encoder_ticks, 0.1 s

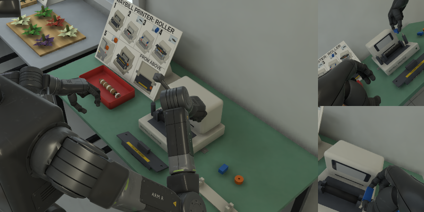R joints 32 28 -30 109 21 -85 60, 517 -161 157, 10 29 -95, 95 -31 0, 15, tips 15 26 124, 15 67 125, 6 45 63, -10 42 56, -22 42 51. L joints 14 55 -37 134 26 -49 37, 383 139 152, 25 -24 -94, -83 44 -34, 35, tips 15 -22 125, 23 -71 125, 6 -71 125, -10 -40 66, -22 -39 60. Torso joints 364. Base. Camera -303 -647 1052, 61 44 -66, 58 -81 -1
2410,2363,1707,3291,2286,1078,2731,15,15,26,124,15,67,125,6,45,63,-10,42,56,-22,42,51,2208,2674,1626,3574,2343,1494,2472,35,15,-22,125,23,-71,125,6,-71,125,-10,-40,66,-22,-39,60,364,0,0,2048

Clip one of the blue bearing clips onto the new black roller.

2460,2275,1652,3228,2236,1068,2743,0,16,42,119,18,51,120,6,45,63,-11,42,57,-21,42,51,2207,2674,1626,3574,2344,1495,2472,34,15,-22,125,23,-72,125,6,-71,125,-10,-41,65,-21,-39,60,364,0,0,2048
